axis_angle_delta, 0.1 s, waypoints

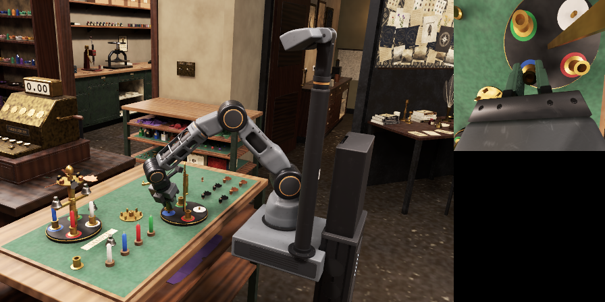R 477 139 74, 0 -51 -86, -100 0 0, 23. Base. Camera -301 1276 731, 41 -86 -30, -90 -44 4

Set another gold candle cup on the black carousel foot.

position: 0.1 0.1 -0.2; rotation: 0.04 -0.22 0.98 0.1; gripper: 0.0
base: 0.0 0.0 -0.1
